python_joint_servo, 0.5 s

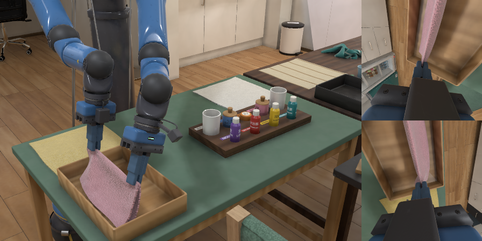R joints -38 55 44 -11 -94 -9, 629 150 879, 19 -10 -98, 69 -69 21, 5. L joints 12 47 55 16 -80 -144, 770 295 876, 42 -20 -89, -64 63 -44, 5. Torso joints 598. Base. Camera 1574 512 1458, -88 -11 -46, -12 99 -1
right.servo_j([-0.655, 0.956, 0.772, -0.199, -1.632, -0.164])
right.gripper.move(0.005)
left.servo_j([0.203, 0.823, 0.964, 0.283, -1.401, -2.514])
left.gripper.move(0.005)
torso.move(0.598)
base.move(0.000, 0.000, 0.000)

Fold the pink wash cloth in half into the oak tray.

right.servo_j([-0.672, 0.938, 0.785, -0.193, -1.625, -0.144])
right.gripper.move(0.006)
left.servo_j([0.219, 0.793, 0.998, 0.289, -1.407, -2.530])
